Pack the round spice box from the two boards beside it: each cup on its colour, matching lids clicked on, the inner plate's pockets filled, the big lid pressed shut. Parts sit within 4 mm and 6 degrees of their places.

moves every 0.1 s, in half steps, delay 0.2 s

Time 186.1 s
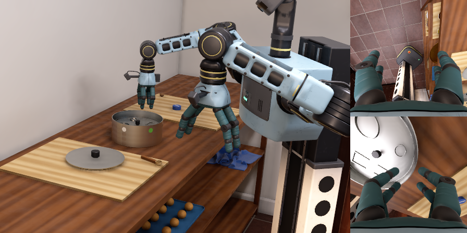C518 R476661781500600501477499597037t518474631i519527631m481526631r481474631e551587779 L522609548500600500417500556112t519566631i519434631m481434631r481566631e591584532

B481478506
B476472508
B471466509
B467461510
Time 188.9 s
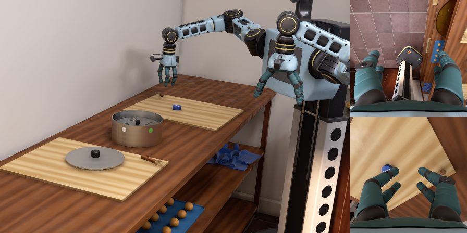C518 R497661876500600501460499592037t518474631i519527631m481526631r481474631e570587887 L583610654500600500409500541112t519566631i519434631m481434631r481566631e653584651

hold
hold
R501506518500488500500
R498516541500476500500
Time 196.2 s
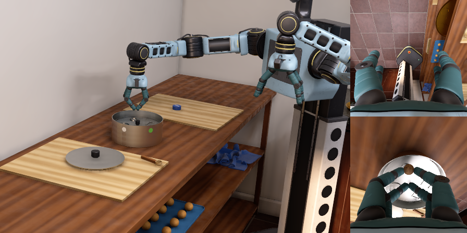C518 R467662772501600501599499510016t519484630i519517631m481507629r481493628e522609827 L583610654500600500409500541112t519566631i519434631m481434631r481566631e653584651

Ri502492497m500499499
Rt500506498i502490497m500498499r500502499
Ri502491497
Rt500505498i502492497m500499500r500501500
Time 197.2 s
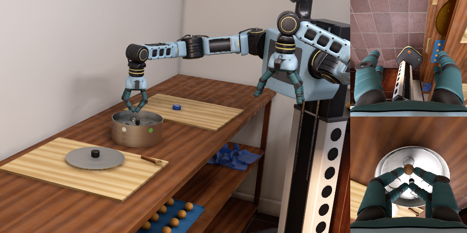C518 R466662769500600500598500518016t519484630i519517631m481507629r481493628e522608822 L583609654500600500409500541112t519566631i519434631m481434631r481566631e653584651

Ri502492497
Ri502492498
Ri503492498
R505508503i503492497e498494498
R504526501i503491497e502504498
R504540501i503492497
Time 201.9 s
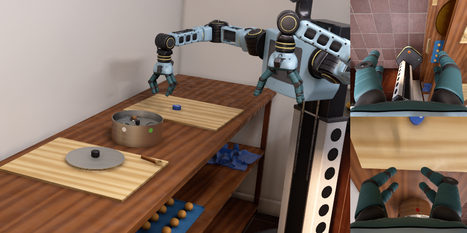C518 R492661832500600499592500461047t519468631i519532631m481531631r481469631e552598877 L582609653500600500409500541112t519566631i519434631m481434631r481566631e652584648

B537539499
B542543499
B545546500
B546547500
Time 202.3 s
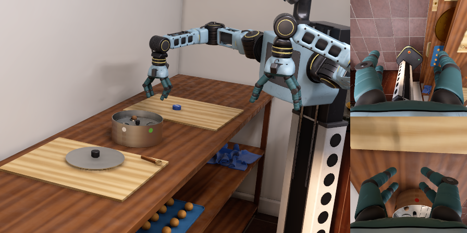C518 R486661813500600500592500461047t519468631i519532631m481531631r481469631e546599859 L576609634500600500409500541112t519566631i519434631m481434631r481566631e647584630

B547548499
B546547499
B544545500
B540541500
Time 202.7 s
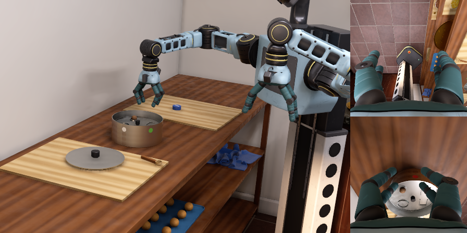C518 R478661786500600500592500460047t519468631i519532631m481531631r481469631e538598833 L568610607500600500409500541112t519566631i519434631m481434631r481566631e638584603

B536536500
B530530500
B523524500
B515517500
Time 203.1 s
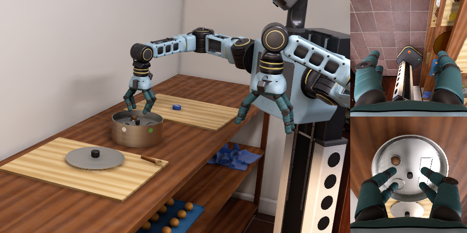C518 R471661762500600500592500460047t519468631i519532631m481531631r481469631e531598809 L560610582500600501409500541112t519566631i519434631m481434631r481566631e631584579

B508508500
hold
hold
hold
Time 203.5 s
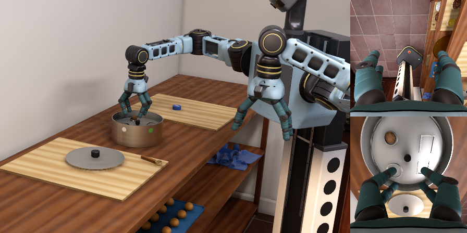C518 R468661751500600500592500460047t519468631i519532631m481531631r481469631e528598799 L557610572500600501409500541112t519566631i519434631m481434631r481566631e628584569

R500500498
hold
hold
hold
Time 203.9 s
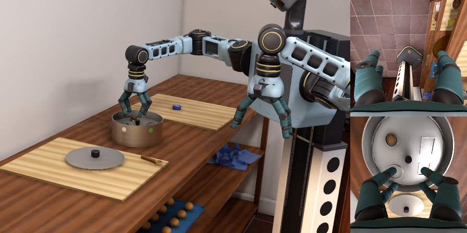C518 R467661753500600500592500460047t519468631i519532631m481531631r481469631e528598799 L557609573500600500409500541112t519566631i519434631m481434631r481566631e627584569

hold
hold
hold
R503498504
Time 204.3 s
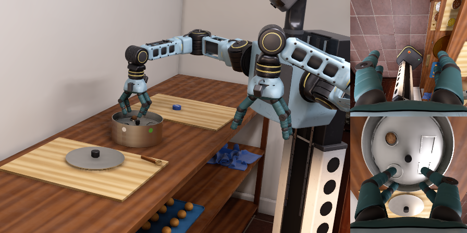C518 R467661752500600500592500460047t519468631i519532631m481531631r481469631e528598799 L557609573500600500409500541112t519566631i519434631m481434631r481566631e627584569

R511498521500506500500
R521496545500512502500
R534496582500522502500
R546494610500528500500
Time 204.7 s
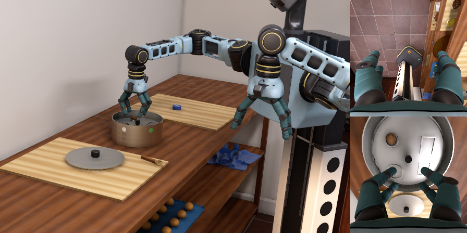C518 R468661753500600500592500460047t519468631i519532631m481531631r481469631e528598799 L557609573500600500409500541112t519566631i519434631m481434631r481566631e627584569

R556496631500534500500
R559496643500536500500
R560500649500538500500
R560504649500540498500e589470513
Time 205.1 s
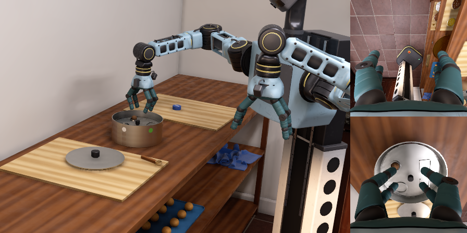C518 R474660770500600500585500447047t519468631i519532631m481531631r481469631e541592805 L557609573500600500409500541112t519566631i519434631m481434631r481566631e627584569

R562514649502540498500e576478507
R562524647502540500500e567488504
R562530647502538500500
R560534647502538500500
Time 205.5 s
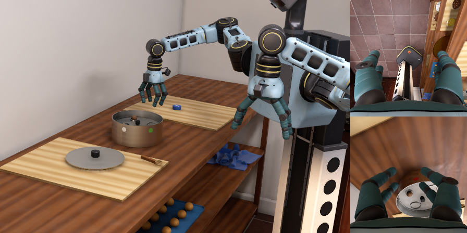C518 R484661795500600499570500429047t519468631i519532631m481531631r481469631e557586808 L557609573500600500409500541112t519566631i519434631m481434631r481566631e627584569

R560534647502538500500
R560536647502538500500
R562536647502538500500
R560536645502538500500
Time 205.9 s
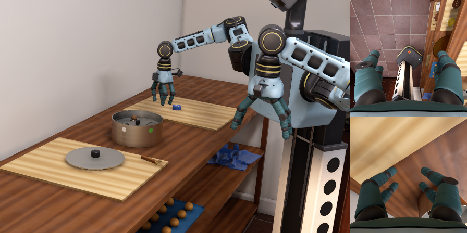C518 R494667820500600499552499415047t519468631i519532631m481531631r481469631e565585808 L557609573500600500409500541112t519566631i519434631m481434631r481566631e627584569

R556534637502536500500
R553530626502532500500
R541524601504526499500
R531516574504520499500
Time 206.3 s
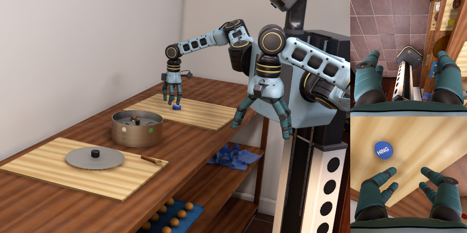C518 R504673845500600499531499405047t519468631i519532631m481531631r481469631e564589809 L557609573500600500409500541112t519566631i519434631m481434631r481566631e627584569

R516508542
hold
hold
hold
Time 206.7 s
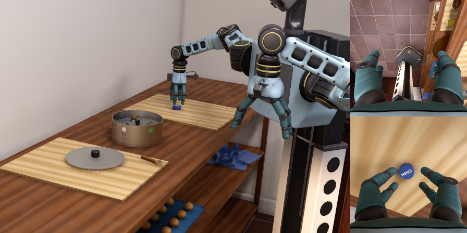C518 R510677859500600499519499402047t519468631i519532631m481531631r481469631e560594809 L557609573500600500409500541112t519566631i519434631m481434631r481566631e627584569

hold
hold
hold
R502500498
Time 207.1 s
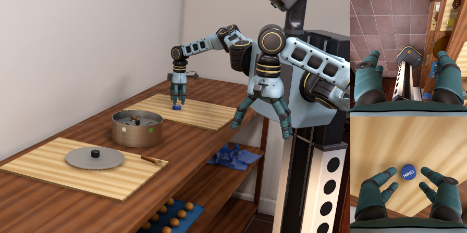C518 R510677860500600500518500402047t519468631i519532631m481531631r481469631e560594809 L557609573500600500409500541112t519566631i519434631m481434631r481566631e627584569

hold
hold
R502498498
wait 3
R502512502
R502526502
R500536502
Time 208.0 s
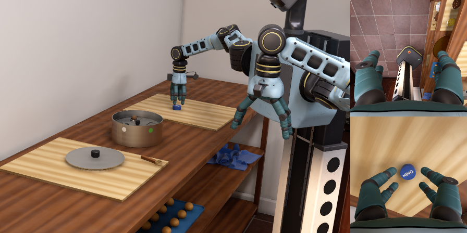C518 R510677860500600500518500402047t519468631i519532631m481531631r481469631e560594809 L557609573500600500409500541112t519566631i519434631m481434631r481566631e627584569

R500534500
R500522500
hold
hold
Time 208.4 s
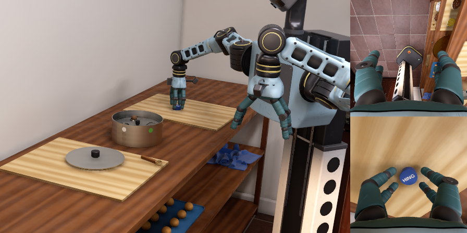C518 R510683860500600500518500402047t519468631i519532631m481531631r481469631e558597809 L557609573500600500409500541112t519566631i519434631m481434631r481566631e627584569

hold
Rt500506500i500494500m500494500r500506500
Rt500512500i500488500m500488500r500512500
Rt500513500i500488500m500488500r500512500
Rt500505500
